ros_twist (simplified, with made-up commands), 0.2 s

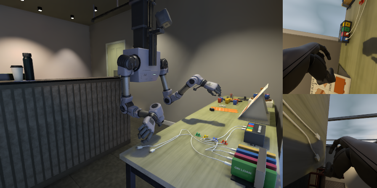R 320 -398 867, -37 -65 -66, 80 -59 14, 15, tips 15 25 109, 23 68 109, 5 43 74, -11 40 66, -27 38 60. L 514 349 1030, 47 50 -73, -84 51 -18, 15, tips 15 -26 108, 23 -67 109, 5 -44 74, -11 -40 66, -27 -38 60. Base. Camera 805 -929 1239, -65 74 -16, 75 66 0

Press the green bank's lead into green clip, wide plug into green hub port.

right_twist: {linear: {x: -0.002, y: 0.000, z: -0.001}, angular: {x: 0.00, y: 0.00, z: 0.00}}
right_gripper: {position: 0.015}
right_thumb: {thumb_x: 0.000, thumb_y: 0.000, thumb_z: 0.000}
right_index: {index_x: 0.000, index_y: 0.000, index_z: 0.000}
right_middle: {middle_x: 0.000, middle_y: 0.000, middle_z: 0.000}
right_ring: {ring_x: 0.000, ring_y: 0.000, ring_z: 0.000}
right_little: {little_x: 0.000, little_y: 0.000, little_z: 0.000}
left_twist: {linear: {x: 0.000, y: 0.000, z: 0.000}, angular: {x: 0.00, y: 0.00, z: 0.00}}
left_gripper: {position: 0.015}
left_thumb: {thumb_x: 0.000, thumb_y: 0.000, thumb_z: 0.000}
left_index: {index_x: 0.000, index_y: 0.000, index_z: 0.000}
left_middle: {middle_x: 0.000, middle_y: 0.000, middle_z: 0.000}
left_ring: {ring_x: 0.000, ring_y: 0.000, ring_z: 0.000}
left_little: {little_x: 0.000, little_y: 0.000, little_z: 0.000}
cmd_vel: {linear: {x: 0.000, y: 0.000}, angular: {z: 0.00}}
